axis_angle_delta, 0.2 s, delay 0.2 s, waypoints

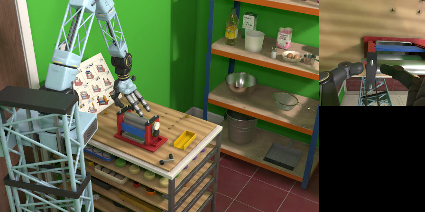R 531 -123 159, -1 -5 -100, -31 -95 5, 34, tips 0 -30 158, 30 124 158, 0 27 160, -30 124 158. Base. Camera -1330 -820 1347, 83 23 -51, 27 -96 0

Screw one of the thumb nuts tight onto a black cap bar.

position: 0.0 0.0 0.0; rotation: -0.89 0.25 0.38 0.5; gripper: 3.3; thumb: 0.0 0.0 0.0; index: 0.0 0.0 0.0; middle: 0.0 0.0 0.0; ring: 0.0 0.2 -0.1
base: 0.0 0.0 0.0
